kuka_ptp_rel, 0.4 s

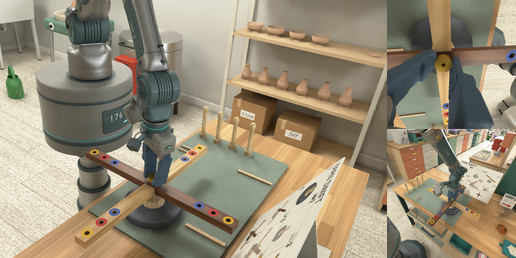R joints 27 43 100 -1 43 -97, 514 -246 117, -9 4 -99, -94 32 10, 29. Torso joints 304. Base. Camera 964 -811 654, -45 75 -48, 84 54 8

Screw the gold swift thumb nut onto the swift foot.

PTP_REL {A1 0.81, A2 -0.47, A3 1.26, A4 6.59, A5 -2.72, A6 41.20}
GRIP(14.3)
